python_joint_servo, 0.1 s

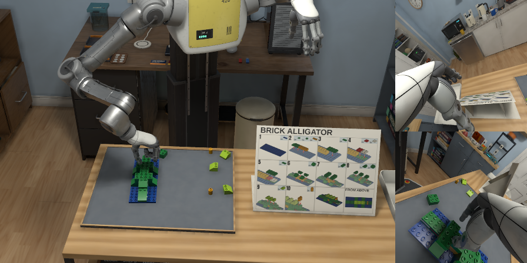R joints -7 56 -6 120 85 -75 -58, 404 -376 81, 1 0 -100, 15 99 0, 24, tips 14 22 134, 16 78 135, 7 47 75, -11 45 67. L joints 98 59 -61 125 79 -95 87, 578 96 552, 0 0 -100, -100 0 0, 104, tips 9 10 133, 25 -112 135, 6 -113 135, -11 -113 131. Torso joints 831. Base. Camera 1781 -711 1222, -76 29 -58, 36 93 1
right.servo_j([-0.121, 0.976, -0.096, 2.097, 1.485, -1.312, -1.019])
right.gripper.move(0.024)
right.move_thumb(0.014, 0.022, 0.134)
right.move_index(0.016, 0.078, 0.135)
right.move_middle(0.007, 0.047, 0.075)
right.move_ring(-0.011, 0.045, 0.067)
left.servo_j([1.719, 1.027, -1.068, 2.188, 1.385, -1.666, 1.520])
left.gripper.move(0.104)
left.move_thumb(0.009, 0.010, 0.133)
left.move_index(0.025, -0.112, 0.135)
left.move_middle(0.006, -0.113, 0.135)
left.move_ring(-0.011, -0.113, 0.131)
torso.move(0.831)
base.move(0.000, 0.000, 0.000)

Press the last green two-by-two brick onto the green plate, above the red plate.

right.servo_j([-0.075, 0.993, -0.190, 2.157, 1.540, -1.435, -1.201])
right.gripper.move(0.025)
right.move_thumb(0.014, 0.023, 0.134)
right.move_index(0.016, 0.079, 0.135)
right.move_middle(0.007, 0.047, 0.077)
right.move_ring(-0.011, 0.043, 0.071)
